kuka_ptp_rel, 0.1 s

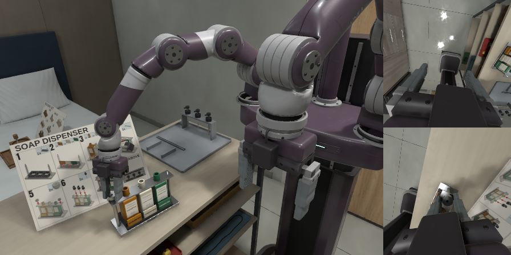R joints 23 53 28 59 18 34 -68, 554 -355 145, 18 11 -98, 51 -86 0, 31. L joints -9 23 5 97 0 55 9, 467 122 384, 0 0 -100, 0 -100 0, 94. Torso joints 840. Base. Camera 795 290 692, -60 -66 -45, -73 69 -4

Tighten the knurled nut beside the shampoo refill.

R: PTP_REL {A1 -1.07, A2 2.27, A3 -2.14, A4 -2.05, A5 -4.15, A6 3.82, A7 4.30}
L: PTP_REL {A1 -0.03, A2 -0.05, A3 0.01, A4 0.06, A5 -0.01, A6 -0.02, A7 0.04}
